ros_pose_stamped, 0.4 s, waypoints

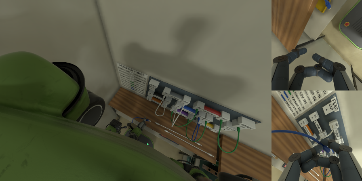R 243 44 1081, 94 -13 -33, 26 -37 89, 0, tips 0 6 137, 12 19 146, -12 -20 98. L 135 265 833, 34 35 -87, -73 -49 -48, 0, tips 0 -3 139, 12 -34 146, -12 21 98. Base. Camera 87 32 1795, 43 24 -87, 49 -87 0
right_pose: {position: {x: 0.2433, y: 0.0444, z: 1.0807}, orientation: {x: 0.696, y: 0.423, z: 0.450, w: 0.367}}
right_gripper: {position: 0.0000}
right_thumb: {thumb_x: 0.0000, thumb_y: 0.0061, thumb_z: 0.1366}
right_index: {index_x: 0.0115, index_y: 0.0186, index_z: 0.1464}
right_middle: {middle_x: -0.0115, middle_y: -0.0204, middle_z: 0.0979}
left_pose: {position: {x: 0.1350, y: 0.2648, z: 0.8329}, orientation: {x: -0.859, y: 0.445, z: -0.071, w: 0.242}}
left_gripper: {position: 0.0000}
left_thumb: {thumb_x: 0.0000, thumb_y: -0.0026, thumb_z: 0.1394}
left_index: {index_x: 0.0115, index_y: -0.0340, index_z: 0.1463}
left_middle: {middle_x: -0.0115, middle_y: 0.0209, middle_z: 0.0981}
base: {forward: 0.0000, left: 0.0000, turn_left: 0.000}

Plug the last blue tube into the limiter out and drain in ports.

right_pose: {position: {x: 0.2595, y: 0.1667, z: 1.1623}, orientation: {x: 0.689, y: 0.252, z: 0.518, w: 0.440}}
right_thumb: {thumb_x: 0.0000, thumb_y: 0.0214, thumb_z: 0.1251}
right_index: {index_x: 0.0115, index_y: -0.0077, index_z: 0.1344}
right_middle: {middle_x: -0.0115, middle_y: -0.0218, middle_z: 0.0976}
left_pose: {position: {x: 0.1324, y: 0.2693, z: 0.8309}, orientation: {x: -0.861, y: 0.440, z: -0.065, w: 0.245}}
left_thumb: {thumb_x: 0.0000, thumb_y: -0.0036, thumb_z: 0.1391}
left_index: {index_x: 0.0115, index_y: -0.0342, index_z: 0.1463}
left_middle: {middle_x: -0.0115, middle_y: 0.0216, middle_z: 0.0977}
base: {forward: 0.0000, left: -0.0001, turn_left: 0.000}
